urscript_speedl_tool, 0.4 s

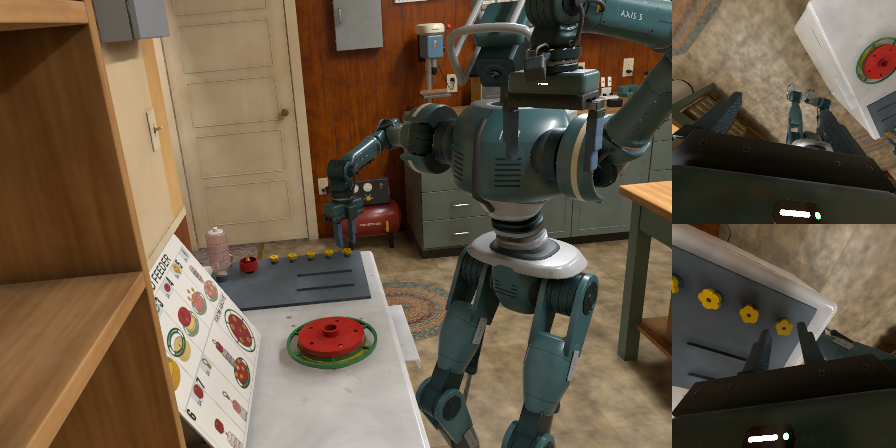R -21 596 1514, 0 100 0, 78 0 63, 36. L 291 209 799, 0 100 0, -67 0 74, 110. Base. Camera 653, -3 34 94, 100 8 0

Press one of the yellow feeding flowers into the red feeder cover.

speedl(in_tool([-0.003, 0.000, 0.024, 0.00, 0.00, 0.00]), a=5) # right
rq_move(171) # right
speedl(in_tool([0.000, 0.000, 0.000, 0.00, 0.00, 0.00]), a=5) # left
rq_move(0) # left
set_base([0.000, 0.000, 0.000])
